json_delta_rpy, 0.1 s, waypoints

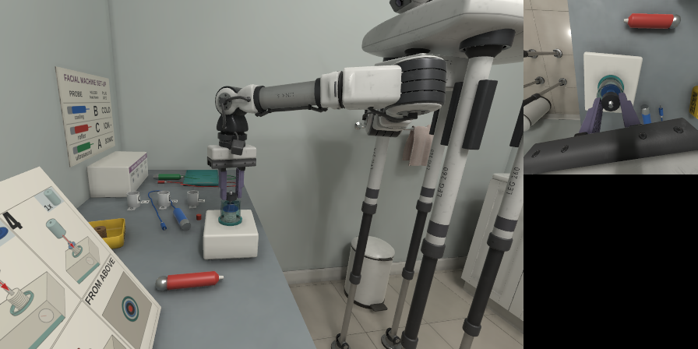R 724 102 145, 0 0 -100, 97 25 0, 30. Base. Camera 791 715 367, -22 -94 -26, -98 21 5

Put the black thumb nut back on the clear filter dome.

{"arm": {"position": {"x": 0.0, "y": 0.2, "z": 0.0}, "rotation": {"roll": 0.0, "pitch": 0.0, "yaw": -24.0}, "grip": 0.00}, "base": {"forward": 0.1, "left": -0.5, "turn_left": 0.0}}
